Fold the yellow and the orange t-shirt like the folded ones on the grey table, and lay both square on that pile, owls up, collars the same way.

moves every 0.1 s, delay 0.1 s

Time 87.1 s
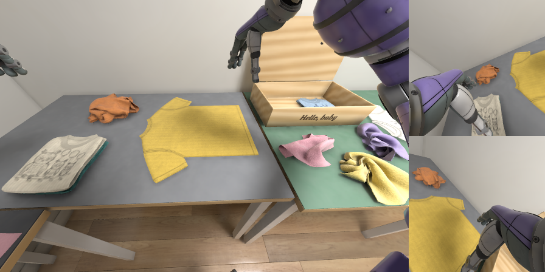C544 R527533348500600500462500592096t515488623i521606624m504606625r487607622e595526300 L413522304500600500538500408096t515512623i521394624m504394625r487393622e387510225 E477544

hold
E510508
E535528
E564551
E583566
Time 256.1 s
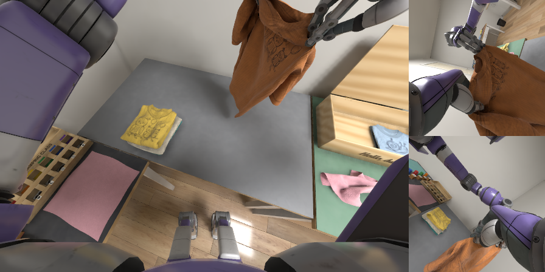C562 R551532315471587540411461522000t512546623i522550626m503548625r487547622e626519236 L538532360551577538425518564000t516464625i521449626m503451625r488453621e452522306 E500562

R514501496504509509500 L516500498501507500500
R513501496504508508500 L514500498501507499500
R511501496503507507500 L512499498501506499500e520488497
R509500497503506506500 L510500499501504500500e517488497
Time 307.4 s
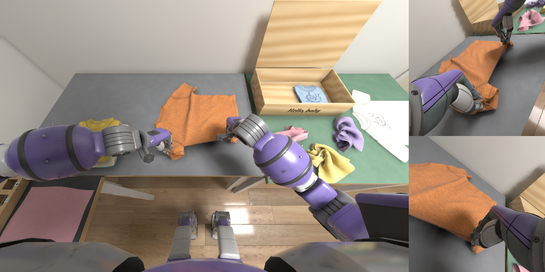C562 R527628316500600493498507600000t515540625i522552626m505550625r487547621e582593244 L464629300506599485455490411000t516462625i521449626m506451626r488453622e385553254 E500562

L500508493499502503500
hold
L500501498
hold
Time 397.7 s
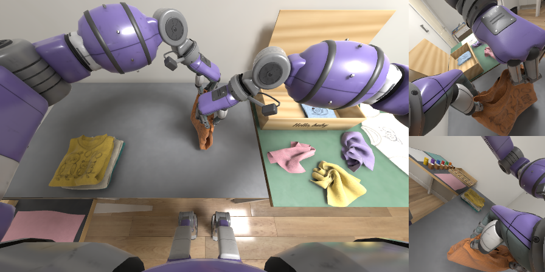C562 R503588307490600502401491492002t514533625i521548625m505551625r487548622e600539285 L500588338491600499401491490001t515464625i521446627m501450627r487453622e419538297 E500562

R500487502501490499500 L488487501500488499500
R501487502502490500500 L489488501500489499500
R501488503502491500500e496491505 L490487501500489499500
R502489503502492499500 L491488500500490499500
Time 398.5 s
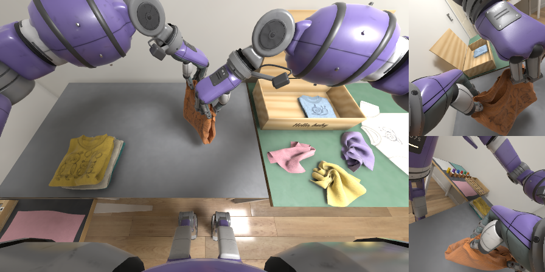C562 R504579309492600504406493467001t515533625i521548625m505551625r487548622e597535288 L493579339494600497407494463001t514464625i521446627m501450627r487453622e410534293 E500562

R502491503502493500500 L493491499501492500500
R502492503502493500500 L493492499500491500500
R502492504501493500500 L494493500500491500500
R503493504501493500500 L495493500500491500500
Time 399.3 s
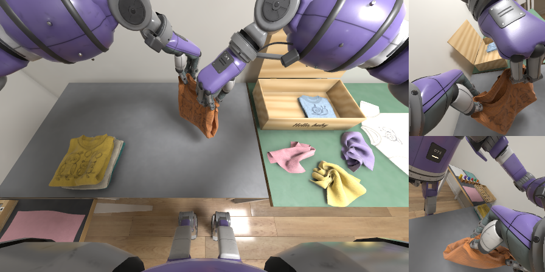C562 R506573312490599506413495450001t515533625i521548625m505551625r487548622e594533291 L488573338496600497418495443001t514464625i521447627m501450627r487453622e405529290 E500562

hold
hold
hold
hold
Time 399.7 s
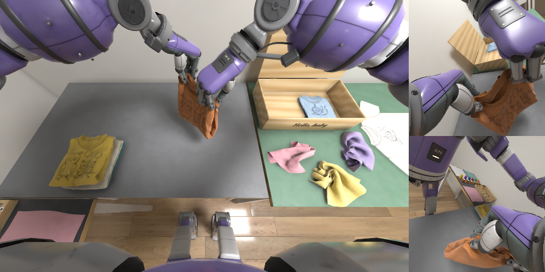C562 R506573312490599506413495450001t515533625i521548625m505551625r487548622e594533291 L488573338496600497418495443001t513464625i521447627m501450627r487453622e405529290 E500562

hold
hold
B500501505
B500502514
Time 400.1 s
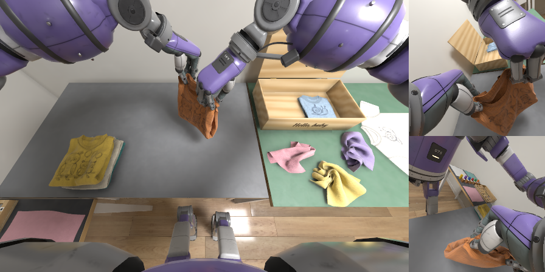C562 R506573312490599506413495450001t515533625i521548625m505551625r487548622e594533291 L488573338496600497418495443001t513464625i521447627m501450627r487453622e405529290 E500562

L499500500 B500504525
B501506534
B501508544
B501509553
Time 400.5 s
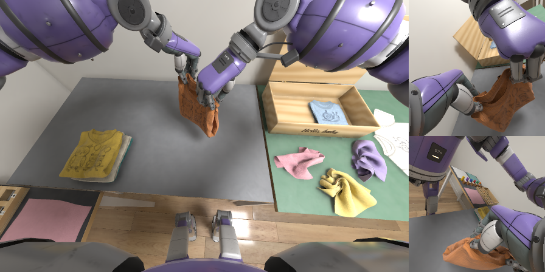C562 R506573312490599506413495450001t515533625i521548625m505551625r487548622e596533289 L488573338496600497418495443001t513464625i521447627m501450627r487453622e407529291 E500562

B501510561
B501511568
B500512573
B500513578
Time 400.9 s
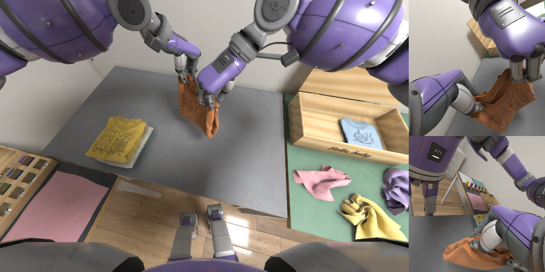C562 R506573312490599506413495450001t515533625i521548625m505550625r487548622e597533288 L488573338496600497418495443001t513464625i521447627m501450627r487453622e408529292 E500562

B501514582
B501515585
B501515586
B501514585
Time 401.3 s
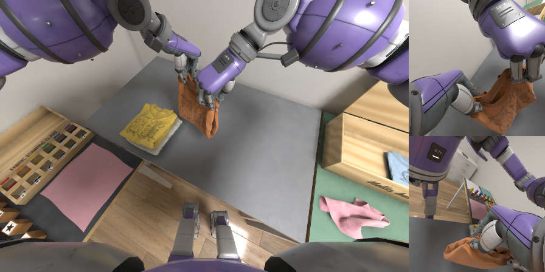C562 R506573312490599506413495450001t516533625i521548625m505550625r487548622e597533287 L488573338496600497418495443001t513464625i521447627m501449627r487453622e408529292 E500562

B501514584
B501513580
B501512575
B500512570
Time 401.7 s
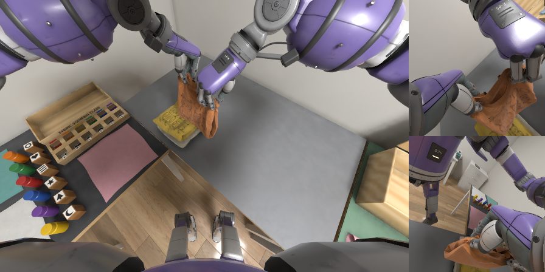C562 R506573312491599506413495450001t516533625i521548625m505550625r487548622e597533288 L488573338496600497418495443001t513464625i521447626m501450627r487453622e408529292 E500562

B500511564
B501509555
B501508547
B501506538
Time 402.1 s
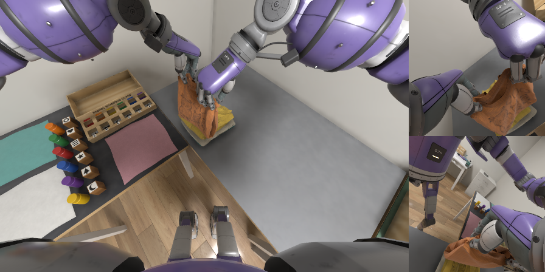C562 R506573312491599506413495450001t517533625i521548625m505550625r487548622e596533289 L488573338496600497418495443001t512464625i521447626m501449627r487453622e407529292 E500562

B500505527
B500503517
B500501508
hold
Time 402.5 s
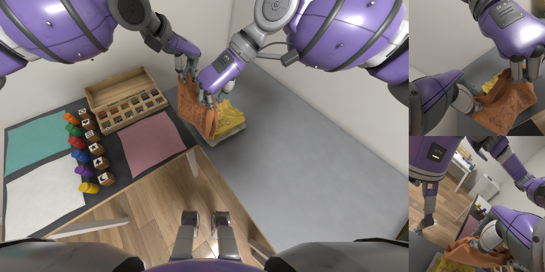C562 R506573312491599506413495450001t517533625i521548625m505550625r487548622e595533290 L488573338496600497418495443001t512464625i521447626m501449627r487453622e406529290 E500562

hold
hold
hold
hold
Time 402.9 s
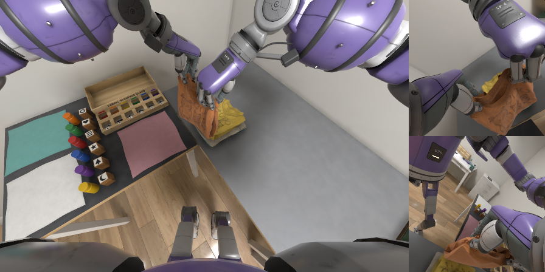C562 R506573312490599506413495450001t517533625i521548625m505550625r487548622e594533291 L488573338496600497418495443001t512464625i521447626m501449627r487453622e405529290 E500562

hold
hold
hold
hold
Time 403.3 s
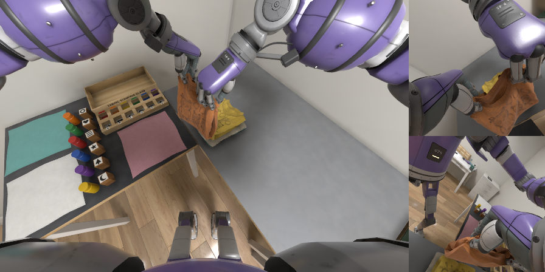C562 R506573312490599506413495450001t517533625i521548625m505550625r487548622e594533291 L488573338496600497418495443001t512464625i521447626m501449627r487453622e405529290 E500562

hold
hold
hold
hold
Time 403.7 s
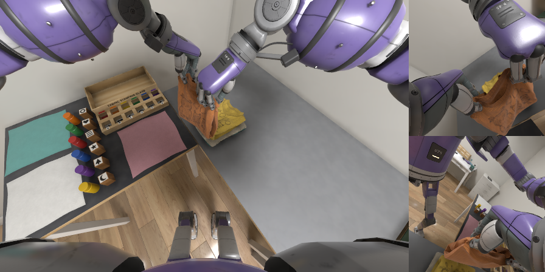C562 R506573312490599506413495450001t517533625i521548625m505550625r487548622e594533291 L488573338496600497418495443001t512464625i521447626m501449627r487453622e405529290 E500562

hold
hold
hold
hold
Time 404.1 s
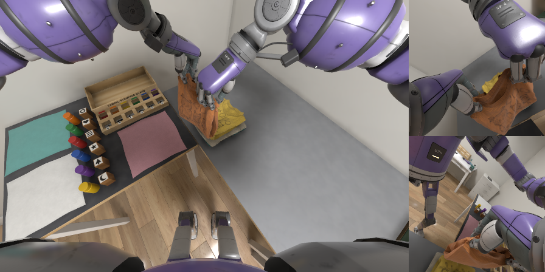C562 R506573312490599506413495450001t517533625i521548625m505550625r487548622e594533291 L488573338496600497418495443001t512464625i521447626m501449627r487453622e405529290 E500562

hold
hold
hold
R502500501500503500500 L505500503500503500500
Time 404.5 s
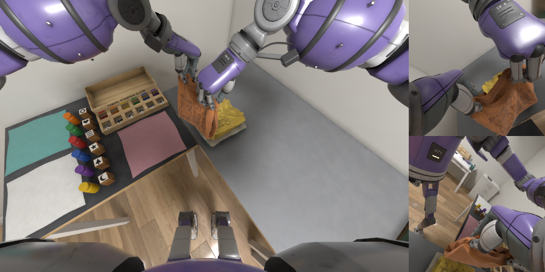C562 R506573312490599506413495450001t517533625i521548625m505550625r487548622e594533291 L488573338496600497418495443001t512464625i521447626m501449627r487453622e405529290 E500562

R504500502500505500500 L510500505500505500500
R506500503500506500500 L512501506500507500500
R506501502500506500500 L511501506500506500500
R506501502500506500500 L511501506500506500500
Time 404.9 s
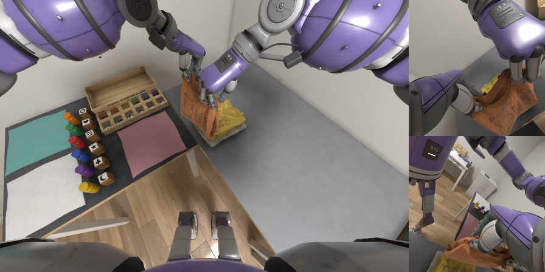C562 R508573313491599507410495456001t517533625i521548625m505550625r487548622e596533289 L492573340496600497414495449001t512464625i521447626m501449627r487453622e408530292 E500562

R505501502500505500500 L510501506500505500500
R505501503500505500500 L510502505500505500500
R505502503500504500500 L509503505500504500500
R505504503500504500500 L508504504500503500500
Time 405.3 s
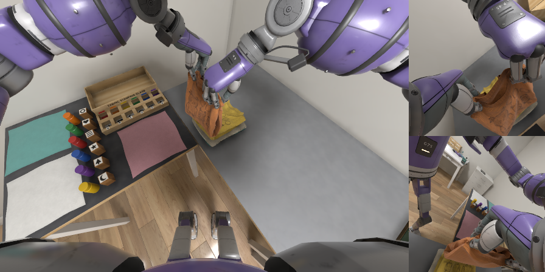C562 R510574314492599508407495463001t516533625i521548625m505550625r487548622e599533287 L496574342495600497411495455001t513464625i521447626m501449627r487453622e413531295 E500562

R504506503500503501500 L507506504500503500500
R504509502500503501500 L507509504500503500500
R505511502500503501500 L507511504500503501500
R505512503 L507512504
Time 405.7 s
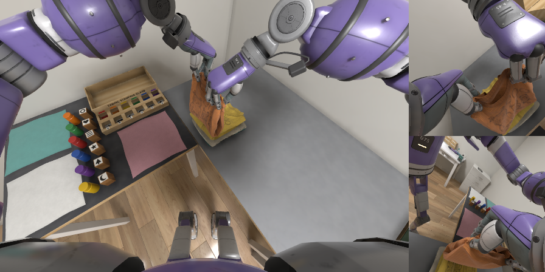C562 R511577315491599508406494467001t516533625i521548625m505550625r487548622e600535286 L499577344495600497409494459001t513464625i521447626m501450627r487453622e416532297 E500562

R506512504500501501500 L507512504500501501500
R508512505 L508511505
R509510506500500501500 L509509506500500501500
R511509508500499501500 L510509508499498502500
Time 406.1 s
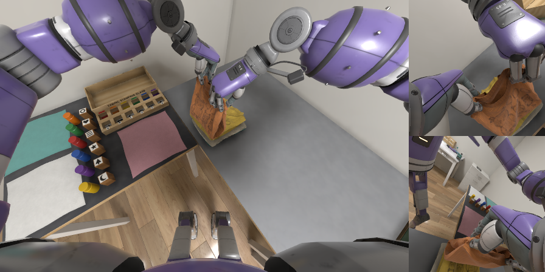C562 R514582317490599508405493469001t516533625i521548625m505550625r487548622e602537284 L502582346494600497408493461001t513464625i521447626m501450627r487453622e420534298 E500562

R513509509500498501500 L511509509499497502500
R515510510500497501500 L511509509499497502500
R514509510500497502500 L511510509500497502500
R514509510500497502500 L511510508500497502500
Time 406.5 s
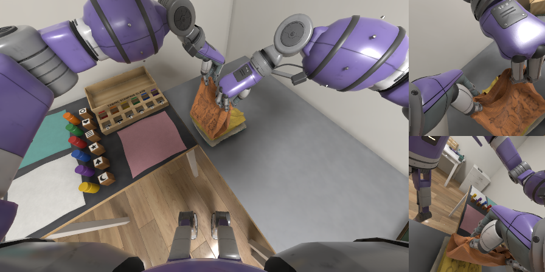C562 R519586321488599507407491466001t516533625i521548625m505550625r487548622e603539282 L506585349491599495410490458001t513464625i521447626m501450627r487453622e427535301 E500562

R514511509501497501500e501501498 L511510508500497502500e516499505
R513511509501497501500 L510511508499497502500
R512511509 L508511508499497501500
R507508506500499501500 L505509504
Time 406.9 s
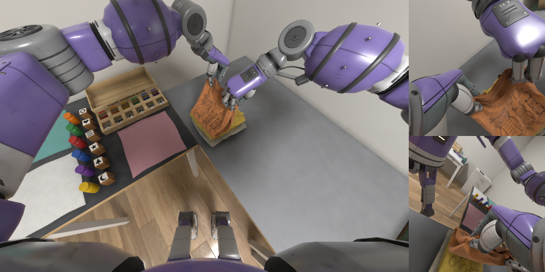C562 R525590325485599508408489462001t516533625i521548625m505550625r487548622e603541281 L511590353489599494412487454001t513464625i521447626m501450627r487453622e434536303 E500562

R502503502 L502503502
L500500500
hold
hold
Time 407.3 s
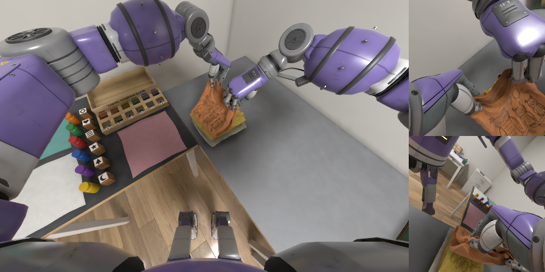C562 R526591326484599507409489461001t516533625i521548625m505550625r487548622e603542281 L512591354489599494413487453001t513464625i521447626m501450627r487453622e436537303 E500562

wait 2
R505506504500499500500 L504506503500498501500
R511513507500498501500 L507512506499497502500
R513517509500497502500 L510517508499497502500
R512516509 L509516508499497502500
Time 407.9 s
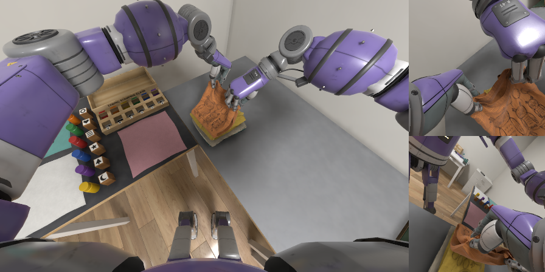C562 R528594327484598507409488460001t516533625i521549625m505550625r487548622e603543281 L513594355488599493414486451001t513464625i521447626m501450627r487453622e438538303 E500562

R510516508500498501500 L507516506500497502500
R508516506500498501500 L506516505500497502500
R508516505500498501500 L506516505499498502500
R507514506500498501500 L505515505499498501500
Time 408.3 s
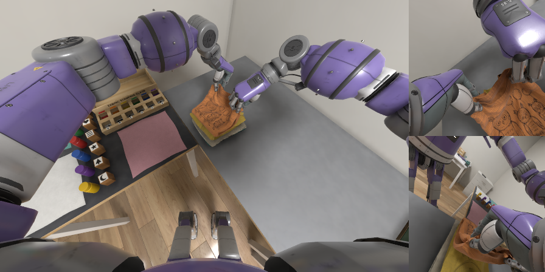C562 R532601330482598506411486457001t517533625i521549625m505550625r487548622e601546281 L516601357485599491416483448001t513464625i521447626m501450627r487453622e445541304 E500562

R507514505 L504514504499498501500
R506515505500498500500 L504515503500498502500
R505514504500498500500 L505514503500499502500
R505515504499499501500 L504515503499499502500
